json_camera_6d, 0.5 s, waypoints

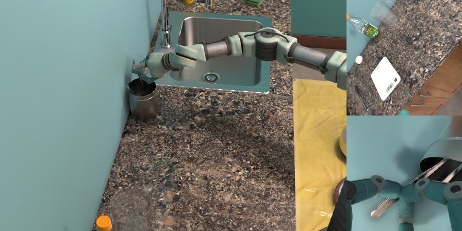R -134 -162 1761, -75 16 64, -26 82 -51, 0, tips 0 -11 133, 3 1 131, -7 7 133. L 493 201 1106, -79 13 60, 49 -45 75, 142, tips 0 82 147, 71 -41 147, -71 -41 147. Camera 2196, -3 -70 -71
{"right": {"position": [-0.134, -0.162, 1.761], "rotation": [0.607, 0.550, 0.574, -0.263, 0.820, -0.508], "gripper": 0.000, "thumb": [0.000, -0.011, 0.133], "index": [0.003, 0.001, 0.131], "middle": [-0.007, 0.007, 0.133]}, "left": {"position": [0.493, 0.201, 1.106], "rotation": [-0.369, -0.885, -0.285, 0.494, -0.447, 0.746], "gripper": 0.142, "thumb": [0.000, 0.082, 0.147], "index": [0.071, -0.041, 0.147], "middle": [-0.071, -0.041, 0.147]}}

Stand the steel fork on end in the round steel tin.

{"right": {"position": [-0.134, -0.162, 1.761], "rotation": [0.607, 0.550, 0.574, -0.263, 0.820, -0.508], "gripper": 0.029, "thumb": [0.000, -0.023, 0.133], "index": [0.019, 0.011, 0.132], "middle": [-0.019, 0.011, 0.133]}, "left": {"position": [0.493, 0.201, 1.106], "rotation": [-0.369, -0.885, -0.285, 0.495, -0.446, 0.746], "gripper": 0.142, "thumb": [0.000, 0.082, 0.147], "index": [0.071, -0.041, 0.147], "middle": [-0.071, -0.041, 0.147]}}
